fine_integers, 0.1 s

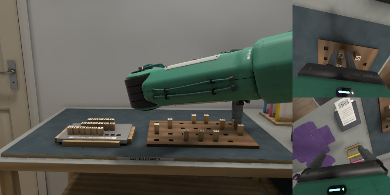R 574 64 246, 0 0 -100, 0 100 0, 110. L 512 364 57, 0 -1 -100, -97 -24 0, 29. Base. Camera -357 418 320, 93 30 -22, 30 -95 -1
57446,6424,24611,-6,-31392,32,11000,51174,36381,5653,24696,-19264,136,2888,0,0,0

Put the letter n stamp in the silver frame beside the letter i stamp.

57437,6409,24615,-5,-31393,52,11000,51218,36373,4988,24699,-19282,155,2888,-4,3,5
